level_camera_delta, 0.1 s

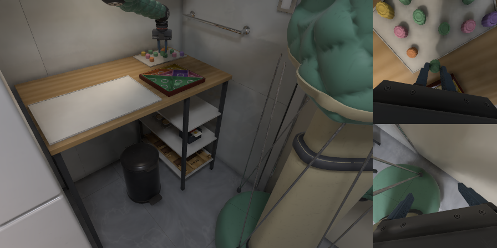R 765 956 635, -1 92 40, 100 1 -1, 110. L -126 474 1321, 0 100 0, 100 0 -5, 27. Base. Camera 1405, 2 62 79, 100 -4 0

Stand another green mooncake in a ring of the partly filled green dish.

R500500500 L535500445500500500499 B500500500
